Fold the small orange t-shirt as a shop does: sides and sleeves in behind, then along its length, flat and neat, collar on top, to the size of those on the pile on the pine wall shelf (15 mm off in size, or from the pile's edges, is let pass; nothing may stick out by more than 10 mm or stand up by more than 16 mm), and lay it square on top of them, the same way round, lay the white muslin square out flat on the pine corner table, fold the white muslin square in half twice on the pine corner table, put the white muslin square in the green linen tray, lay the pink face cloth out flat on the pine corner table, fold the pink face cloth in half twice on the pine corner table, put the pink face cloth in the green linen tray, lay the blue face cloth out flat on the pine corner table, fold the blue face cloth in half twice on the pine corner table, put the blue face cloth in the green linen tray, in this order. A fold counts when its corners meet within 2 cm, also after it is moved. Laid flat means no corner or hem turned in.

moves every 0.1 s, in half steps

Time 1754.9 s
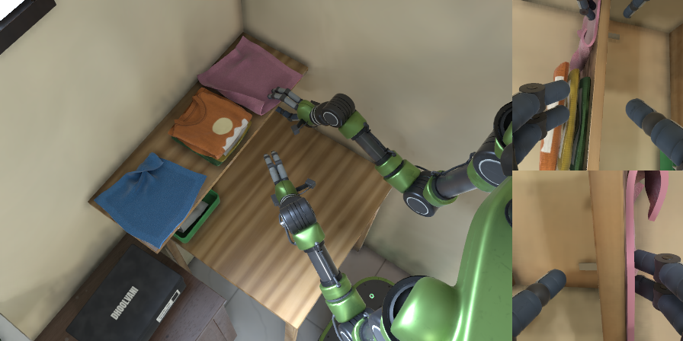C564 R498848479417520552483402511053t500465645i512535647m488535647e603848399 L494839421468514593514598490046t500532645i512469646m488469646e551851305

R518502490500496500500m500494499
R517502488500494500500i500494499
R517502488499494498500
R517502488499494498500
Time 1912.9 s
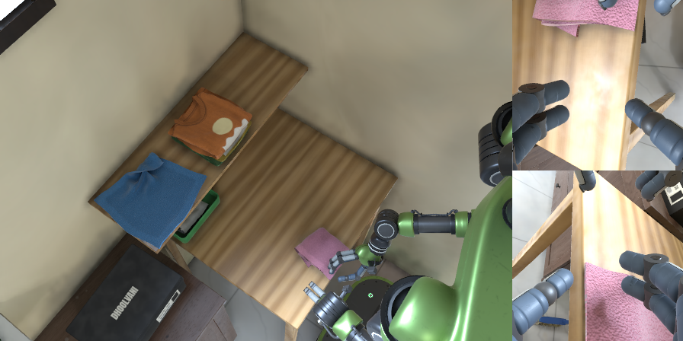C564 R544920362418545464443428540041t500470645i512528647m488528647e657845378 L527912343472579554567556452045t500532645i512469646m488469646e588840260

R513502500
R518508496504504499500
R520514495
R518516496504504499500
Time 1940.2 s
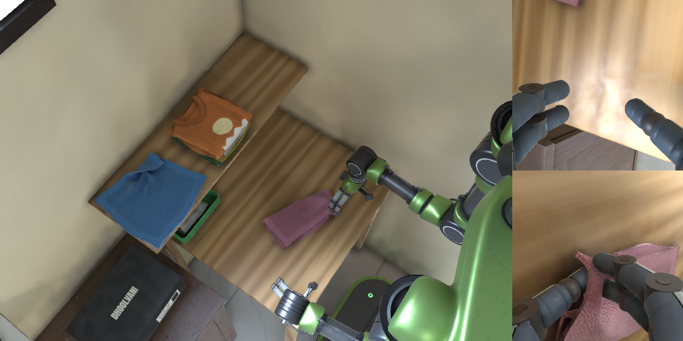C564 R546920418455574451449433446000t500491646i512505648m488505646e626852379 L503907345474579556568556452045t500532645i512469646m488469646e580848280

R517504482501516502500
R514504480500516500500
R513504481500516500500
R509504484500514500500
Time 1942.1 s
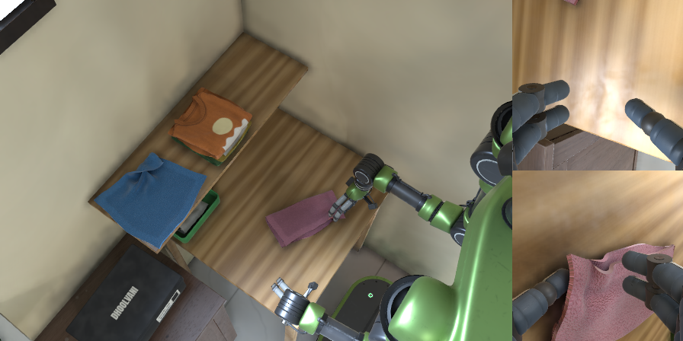C564 R548918413448574457443433453041t500471645i512528646m488528647e632851374 L503907345474579556568556452045t500532645i512469646m488469646e580848280

R499492496
hold
hold
hold
R508498504502502499500
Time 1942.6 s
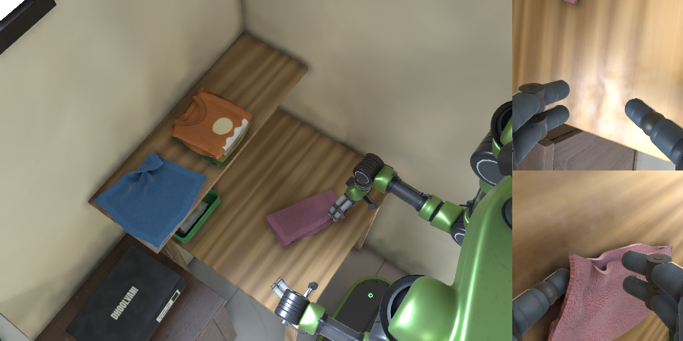C564 R548918412448574457443433453040t500471646i512528647m488528647e633851374 L503907345474579556568556452045t500532645i512469646m488469646e580848280

R516496509501506497500
R521496512503510497500
R523496513503512497500
R522496514502512495500
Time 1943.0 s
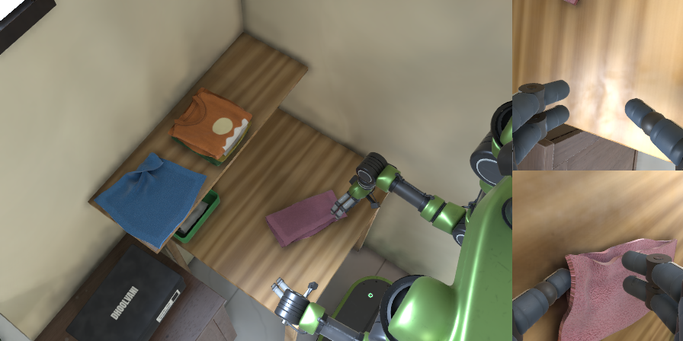C564 R550917414448575460440434454040t500471646i512528647m488528647e634851372 L503907345474579556568556452045t500532645i512469646m488469646e580848280

R520494514501514496500
R516490516500520494500
R510484518500524494500
R504480518501530491500
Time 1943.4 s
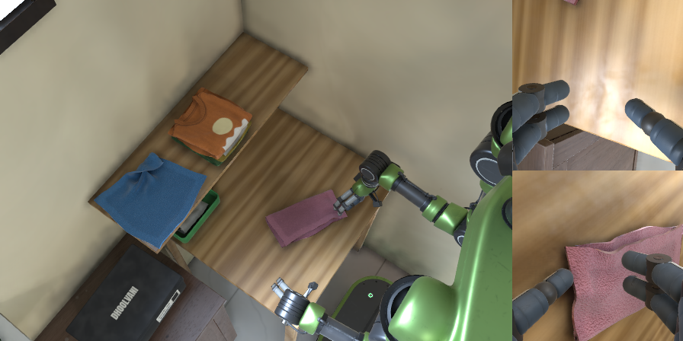C564 R553916417446577467433437461040t500471646i512528647m488528647e634851371 L503907345474579556568556452045t500532645i512469646m488469646e580848280

R501478516501532489500
R498476518501534489500
R498476518499536490500
R496478518499538490500
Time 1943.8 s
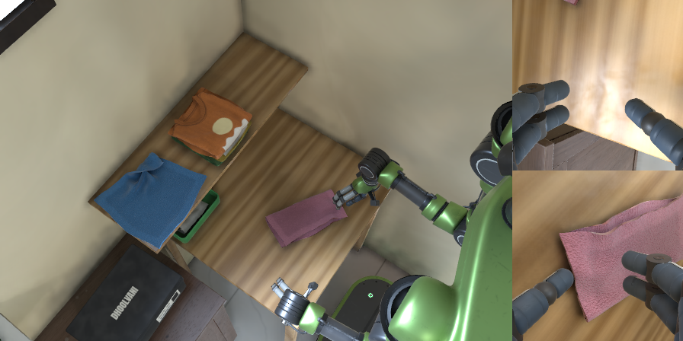C564 R553912420445580477424441475040t500471646i512528647m488528647e634851372 L503907345474579556568556452045t500532645i512469646m488469646e580848280

R493480517496538489500
R491482516496538489500
R488484515494540489500
R484488514495542491500
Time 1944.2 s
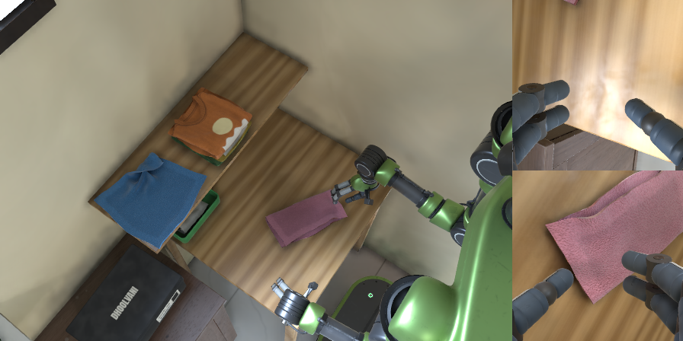C564 R551910423446583487417445493040t500471646i512528647m488528647e633851374 L503907345474579556568556452045t500532645i512469646m488469646e580848280

R481490513495544491500
R480492511495544491500
R480492511492544490500
R479492512492544490500
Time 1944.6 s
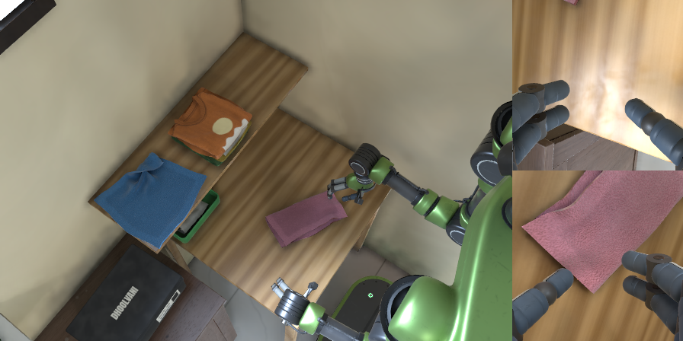C564 R548909425449586497415450515040t500471646i512528647m488528647e630852376 L503907345474579556568556452045t500532645i512469646m488469646e580848280

R480494511493542492500
R486494509496530495500
R493496504499518496500
hold
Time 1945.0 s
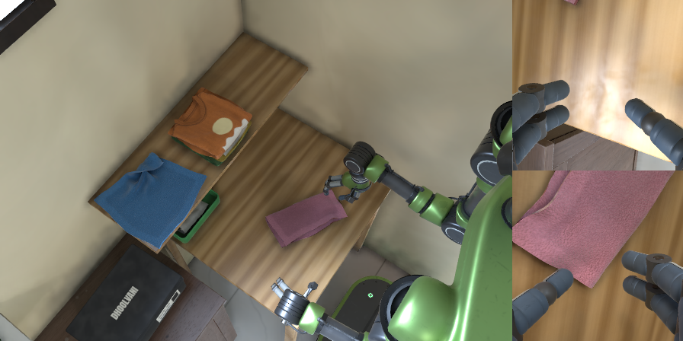C564 R546908427451587503417453530040t500471646i512528647m488528647e627852379 L503907345474579556568556452045t500532645i512469646m488469646e580848280

hold
hold
hold
R502512499498504501500 L501510504500502500500t500497500i500503500m500503500
R500522500498510501500 L501520508i500502500m500502500
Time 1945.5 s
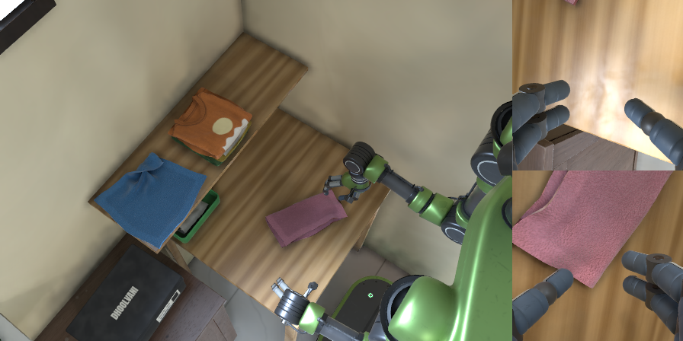C564 R546909427452587503417453532040t500471646i512528647m488528647e627852379 L503908345474579556568556452043t500531645i512470646m488470646e580848280

R501522502497520499500 L499520522497506499500t500498500i500502500m500503500
R499512503497530497500 L498514532497508499500t500496499i500502500m500502500
R499504503496536495500 L498506539497508499500t500492498i500506499m500506499
R499502503494540496500 L499502540497508499500t500500501i500501500m500500501
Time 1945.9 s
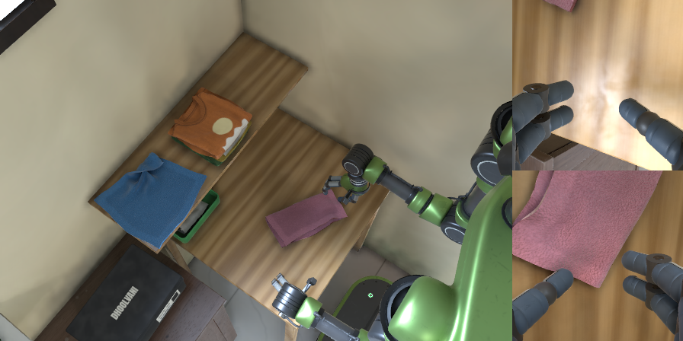C564 R545911428454588509423455545040t500471646i512528647m488528647e627852379 L502910350477580556566555449034t500525644i512473646m488474646e576849281

R499500503494542496500 L498500543497510499500t500503501
R499500503494542496500 L498500545495510498500i500498501m500498501
R499500503496542495500 L498500545495510498500t500502500m500499500
R501500502497542497500 L498498545497510497500
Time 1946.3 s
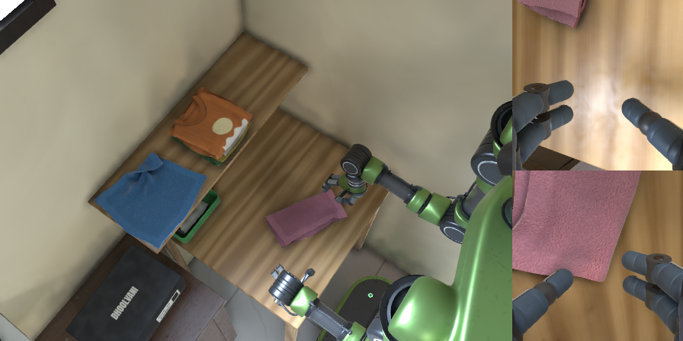C564 R545911428459590516432458561040t500471646i512528647m488528647e626852380 L502910356480581555564553445040t500529646i512472647m488472647e570851283

R501500502495542498500 L498498543497510499500
R503500501495542498500 L498498543497510499500
R503500501494544496500 L500500542497510499500
R503500501494544496500 L500498542497510497500
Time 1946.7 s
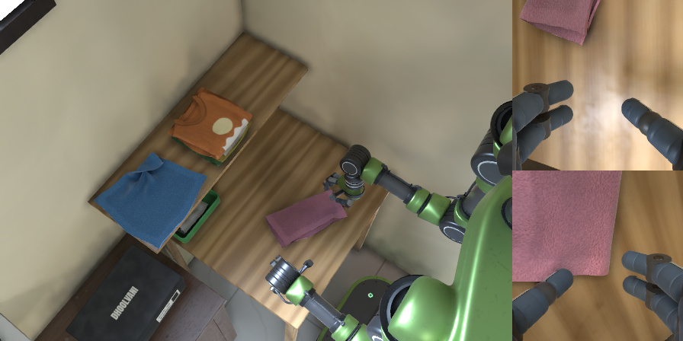C564 R545912429466591523450462577040t500471646i512528647m488528647e626852380 L502910364484582555561551440040t500529645i512472647m488472647e565852287

R502500499494542496500 L500500544497510497500
R502500499494542496500 L498498545495510498500
R502500499496542495500 L498500545496510499500
R502500499496542495500 L498498543496510499500
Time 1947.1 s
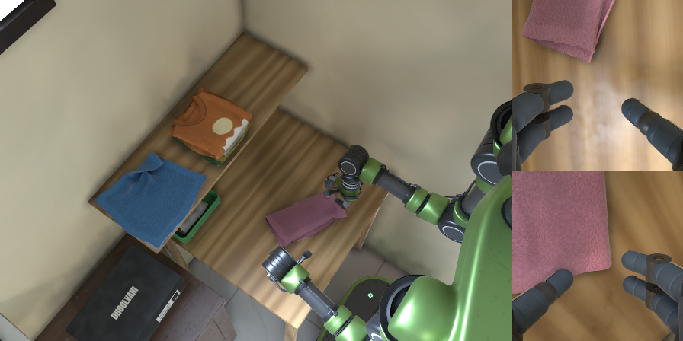C564 R545912429474593528468465588040t500471646i512528647m488528647e625852380 L501910371488584553558549435040t500529645i512472647m488472647e559852291

R504500499496542495500 L498500543497508499500
R504500499495542498500 L500500542497508499500
R503500497495542498500 L500500542497510497500
R503500497495544498500 L500498542497510497500
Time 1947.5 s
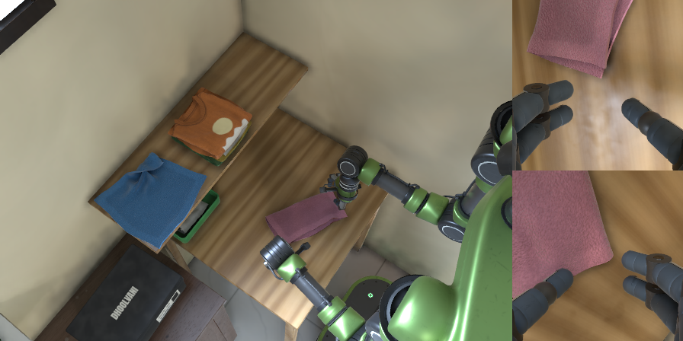C564 R546912429483594530488468594040t500471646i512528647m488528647e625852381 L501911378492585552556547432040t500529645i512472647m488472647e554852296

R503500497494544496500 L498498543497510497500
R503500497494542496500 L498498545497510499500
R503500497494542496500 L498500543497510499500
R503500497496542495500 L498500545496510499500
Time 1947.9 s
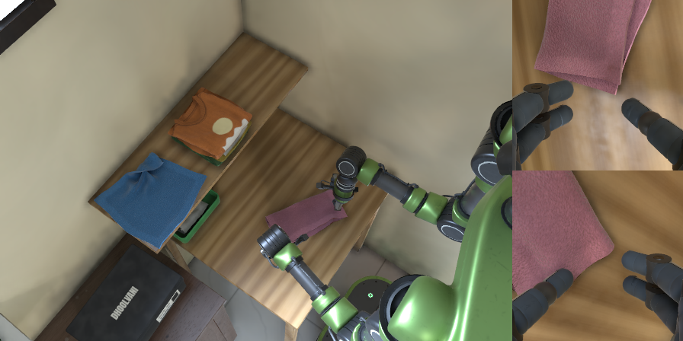C564 R546912429493595530509471595040t500471646i512528647m488528647e624852381 L500911385495586551552546428040t500529645i512472647m488472647e550852302

R502498495496542495500 L500498542496510499500
R502498495497542497500 L500498542497510497500
R502498495495542498500 L500498542497510497500
R502500495495544498500 L498500545497510497500
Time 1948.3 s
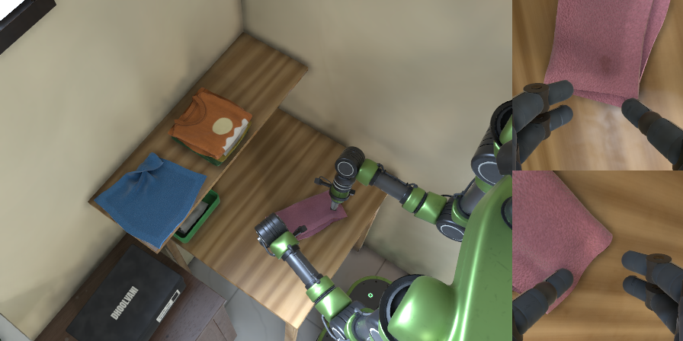C564 R547912428502596529530472591040t500471646i512528647m488528647e624852382 L500911392499587549549543424040t500529645i512472647m488472647e545850308

R502500493494544496500 L498500545497508499500
R502500493494542496500 L498500545497508499500
R502506493494542496500 L500508542496510499500
R502516493496542495500 L500516542496510499500
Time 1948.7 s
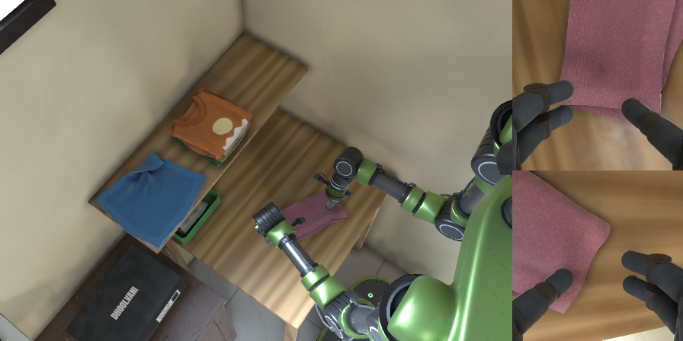C564 R547913428510596524550474582040t500471646i512528647m488528647e623852382 L500912399502588547546541421040t500529645i512472647m488472647e541848315

R501524491496542495500 L500526542496510499500
R503530490497540497500 L499530540497510499500
R501530491497534497500 L498532532
R502530493497524499500 L500528523499504498500
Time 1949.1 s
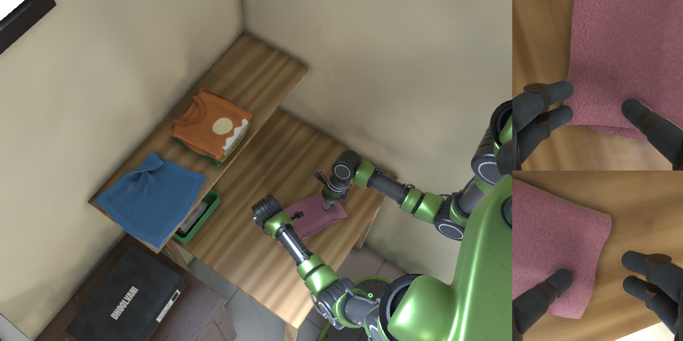C564 R547918426517597519566474571040t500471646i512528647m488528647e623852382 L500917405505589546542540418040t500529645i512472647m488472647e537846323

R501526496 L500524513
R501520497500506500500 L502520506
R501512497 L502514499
hold
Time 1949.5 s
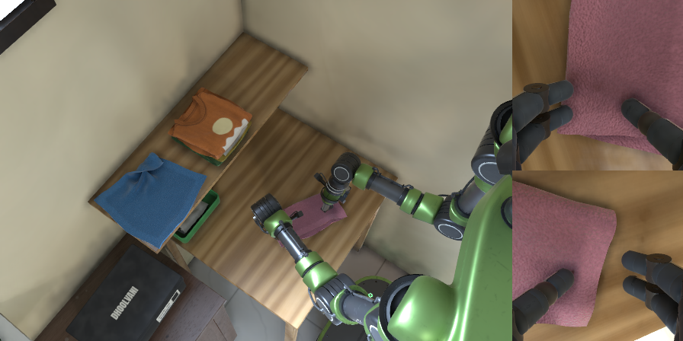C564 R547920426518597518569474568039t500472645i512528647m488528647e622852383 L500920406506589546542539418039t500528645i512472647m488472647e536844325

R502504499 L501504497
R502504499500500500500
Rt500498500 L500502500t500502501
hold
L501502497t500503501
R499502503502492499500t500497501 L504502488498492501500
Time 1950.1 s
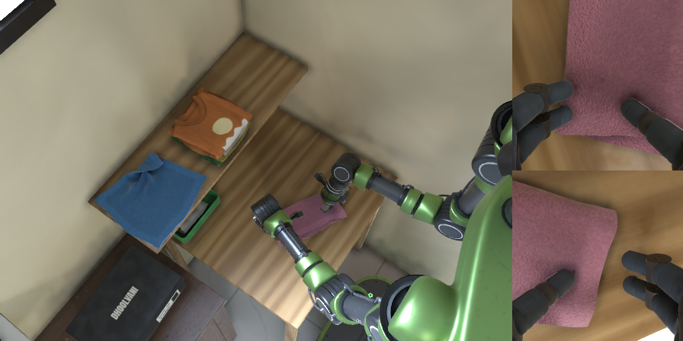C564 R547921426518597518569475568039t500472645i512528647m488528647e622852383 L500920406506589545542539418039t500528645i512472647m488472647e536844325

R496502506502484499500 L507502478498484501500
R492502507504476499500 L511502469498478501500
R490502508504472501500t500497501 L511502465498474501500t500504501
R488502508504470501500 L512502462498472501500
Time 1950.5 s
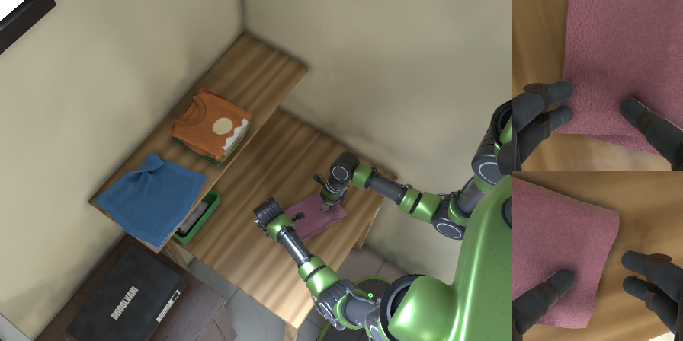C564 R546921427516597521562474574039t500472645i512528647m488528647e621852383 L501920403501589545549539422038t500527645i512472647m488472647e538846321

R486502509504470501500 L514502461497470499500t500505501
R484502510506468500500t500496501 L516502461497468499500
R484502508506468500500 L518504460497466499500
R480502509506466500500 L521502461497466499500t500505501
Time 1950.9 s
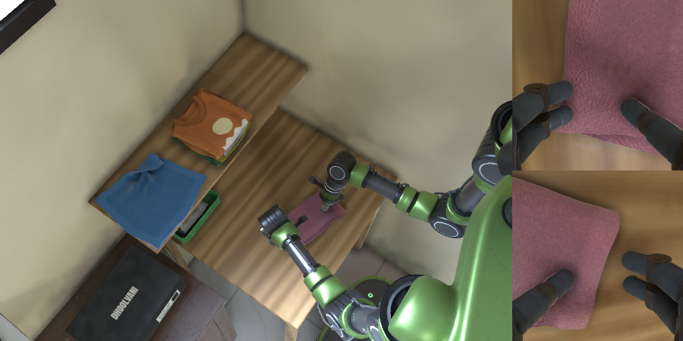C564 R544920429512596525549472583039t500472645i512528647m488528647e619852384 L502920398494590544562537431039t500528645i512472647m488472647e542849315

R478502510505464502500 L522504459497464499500
R475502508505462502500 L524504458497462499500t500506501
R473502507505460502500t500495502 L524504460497460499500
R470502506505458502500 L528502459497460499500
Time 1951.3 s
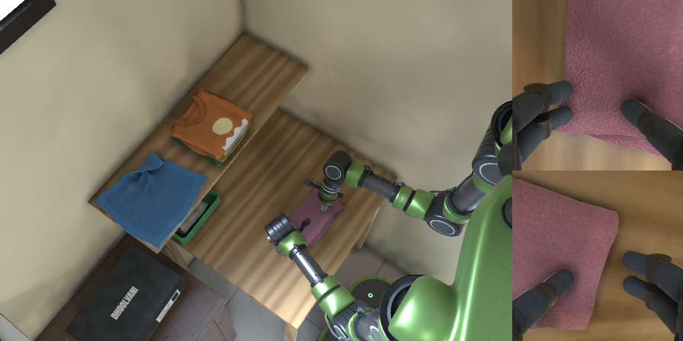C564 R541920430506596529534471589039t500472645i512528647m488528647e617852386 L505920393487590541573536442039t500528646i512472647m488472647e547851308

R468502507505456502500 L531504460497458499500
R465502503507454502500t500495501 L533504459497456499500
R465502501508452504500 L535504461497454497500
R462502500506452504500 L538504462497452497500
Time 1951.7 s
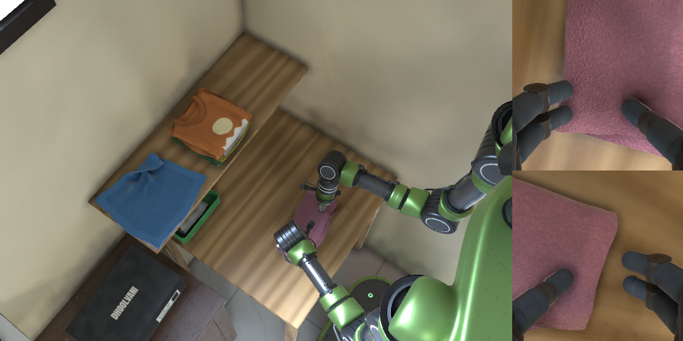C564 R535920431497595532510468594040t500471646i512528647m488528647e613852388 L510920386478591535586535462039t500529646i512472647m488472647e552852301

R461504498506450504500 L540504463497452497500
R458504495506450504500 L541504465497450497500t500506501
R457504491504448507500 L543504466497450497500
R456502490504448507500 L544504468497450497500
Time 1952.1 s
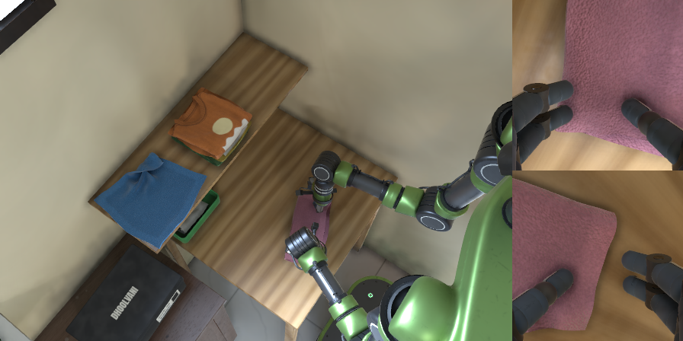C564 R528920431486594532486466593040t500471646i512528647m488528647e610851389 L515920381472592527593533485040t500529646i512472647m488472647e557852294

R458502487504448507500 L545504472497450497500
R458502483504448507500 L546504474499450496500
R457504479503450508500t500495500 L547504478499450496500
R460504476502450506500 L546504480499452496500
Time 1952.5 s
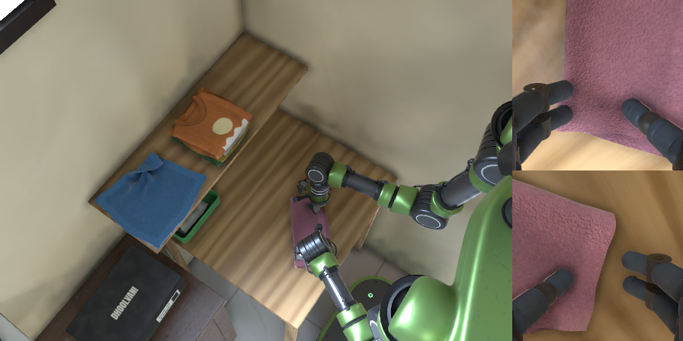C564 R521920428474592528463464585040t500471646i512528647m488528647e606851391 L522920377467593518594531510040t500529646i512472647m488472647e559852288

R462502475502450506500 L545504483499452496500t500506500
R463502472502452506500 L544504485499454496500
R464502470502452506500t500496501 L544504485499454496500
R466502469501454508500 L542504488499456496500
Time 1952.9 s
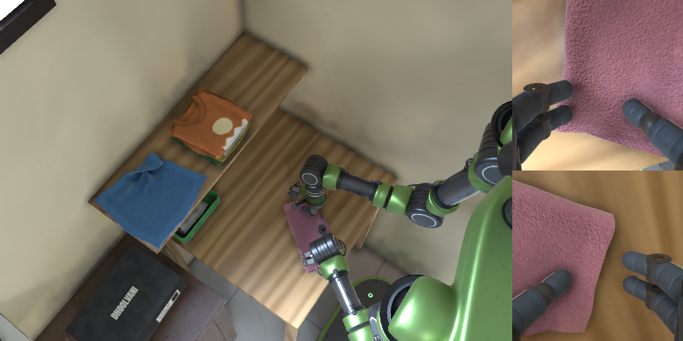C564 R515920425465591521443462573041t500470645i512528647m488528647e603850391 L528920375466594509590530533041t500530645i512472647m488472647e560852284

R469502466500456506500 L541504490499458498500t500505501
R473502465500458506500 L537504492499460498500
R475502464500460506500t500497502 L536504494501462497500
R478502465500462506500 L534504495501462497500t500504502
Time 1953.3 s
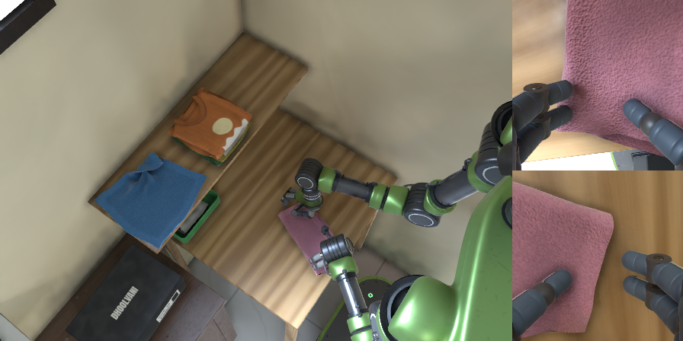C564 R510919419459590512429460558041t500470645i512528647m488528647e600850392 L534920374466594501581529552041t500530645i512472647m488472647e560852281

R480504465499464504500 L532504495501464497500
R481504464499466504500 L530504496499466496500
R483504463499466504500 L528504495499468496500
R485504463498468505500 L528504497499470498500
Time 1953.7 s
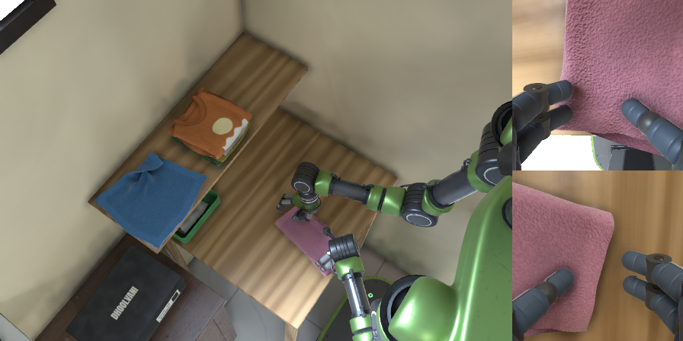C564 R507919414455589504421458544040t500471646i512528647m488528647e598849391 L538920373468595495570527566040t500529646i512472647m488472647e559851281

R487504462498468505500 L527504497499472498500
R490504463498470505500 L527504497499472498500
R490504465499472504500t500495500 L524504496499474498500
R494504470499480503500 L519504494499480498500
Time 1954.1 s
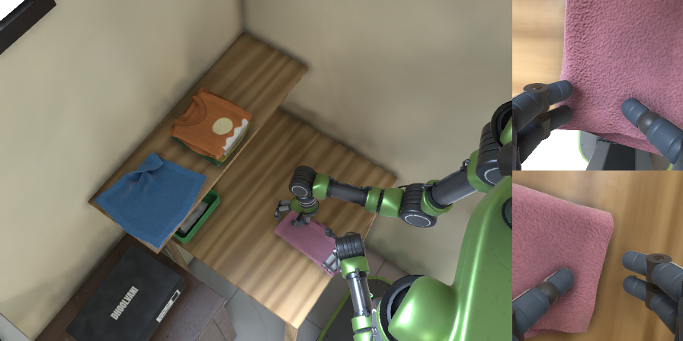C564 R505919409453588496416457532040t500472646i512528647m488528647e597849391 L542920373470595491560526576040t500529646i512472647m488472647e558851280

R498504475 L513504489
R502502480 L508504487
R505502484 L507504483
R507502483 L507504483
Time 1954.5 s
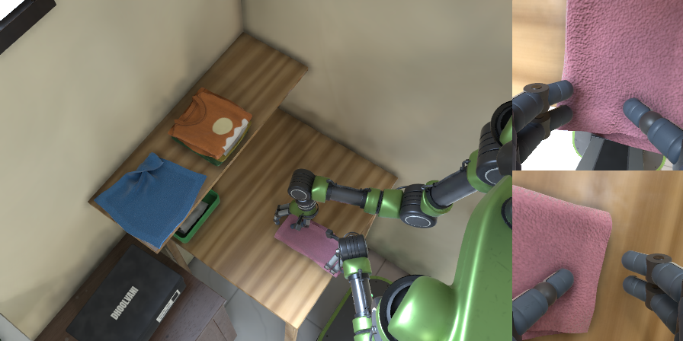C564 R504919406453588493414456527040t500471645i512528647m488528647e597849390 L543920372471595490556525579041t500530646i512472647m488472647e558851279

R507502485t500495501 L506504481
Lt500503500
R504504492 Lt500502500
Lt500501500
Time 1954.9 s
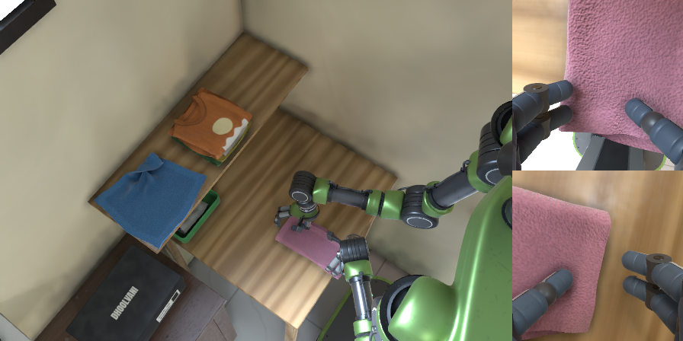C564 R505919404453588493414456527040t500471645i512528647m488528647e598849390 L544920371471595490556525579043t500532646i512472647m488472647e558851277

Lt500501500
Lt500499500
hold
R503500497t500493501i500502500m500502500 Lt500501500i500498500m500497500
R503490497t500492501 L501492496t500502500
R503478497 L501480496m500498500
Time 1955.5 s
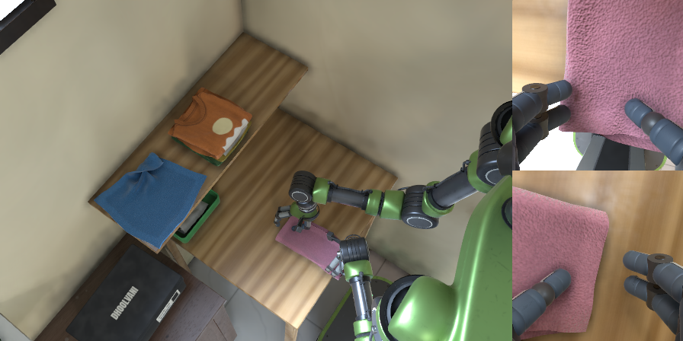C564 R505919404453588493414456528045t500468646i512529647m488530647e598849390 L544920370471595490556526579044t500532645i512471647m488470647e558851277

R503468497t500493501 L501468496
R508462497t500496501i500501500 L501462496501502502500i500499500
R527470497499500504500t500501500 L502468487502510506500t500499500
R549480496500500506500t500505499 L501478478503518509500
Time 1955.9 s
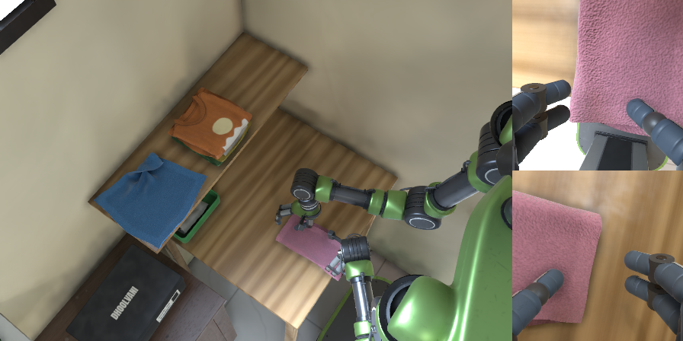C564 R507914404452588493415456528050t500463646i512530647m488530647e600850389 L544915369470595491558526577046t500533646i512470647m488470647e558851276

R568490494499500509500 L499488473504526511500
R578494493499500509500t500504499 L498492469505528513500
R580496494499502509500 L499494466505530513500
R581496496499502509500 L499494466505532513500
